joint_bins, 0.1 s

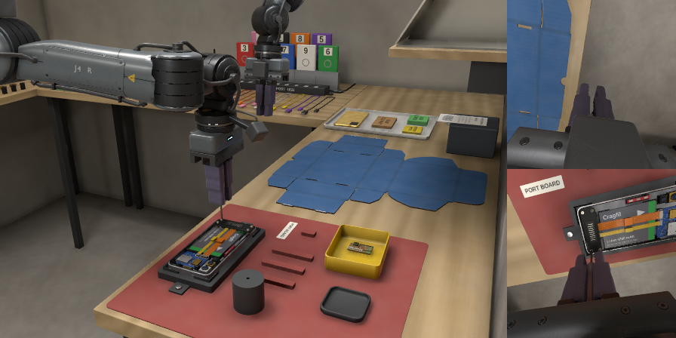R joints 0 5 -17 90 -64 -85 -98, 352 -110 72, 0 0 -100, -3 -100 0, 12. L joints 45 63 -92 117 -49 -29 40, 269 248 126, 0 -17 -99, -100 -1 0, 10. Torso joints 707. Base. Camera 754 -761 426, -42 83 -37, 89 45 -2

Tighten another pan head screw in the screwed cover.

127 128 129 129 134 127 135 0 128 128 128 128 128 128 128 27 128 128 128 128
